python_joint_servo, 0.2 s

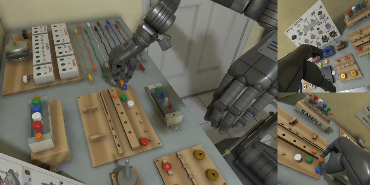R joints 126 62 -119 105 -117 60 -114, 581 -342 65, 8 -2 -100, 97 -22 8, 2, tips 15 35 124, 16 59 126, 7 44 65, -10 41 58, -22 41 53. L joints 115 17 -70 93 -111 103 -110, 531 12 240, 0 0 -100, -100 0 0, 96, tips 15 12 123, 21 -106 124, 4 -106 125, -13 -107 122, -28 -104 102. Torso joints 176. Camera 825 158 517, -39 -63 -67, -86 51 2
right.servo_j([2.207, 1.082, -2.079, 1.839, -2.046, 1.039, -1.996])
right.gripper.move(0.002)
right.move_thumb(0.015, 0.035, 0.124)
right.move_index(0.016, 0.059, 0.126)
right.move_middle(0.007, 0.044, 0.065)
right.move_ring(-0.010, 0.041, 0.058)
right.move_little(-0.022, 0.041, 0.053)
left.servo_j([2.007, 0.295, -1.229, 1.621, -1.935, 1.799, -1.921])
left.gripper.move(0.096)
left.move_thumb(0.015, 0.012, 0.123)
left.move_index(0.021, -0.106, 0.124)
left.move_middle(0.004, -0.106, 0.125)
left.move_ring(-0.013, -0.107, 0.122)
left.move_little(-0.028, -0.104, 0.102)
torso.move(0.176)

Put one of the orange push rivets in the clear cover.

right.servo_j([2.266, 1.137, -2.082, 2.019, -2.073, 1.139, -1.903])
right.gripper.move(0.000)
right.move_thumb(0.015, 0.043, 0.122)
right.move_index(0.017, 0.051, 0.123)
right.move_middle(0.006, 0.044, 0.064)
right.move_little(-0.021, 0.041, 0.053)
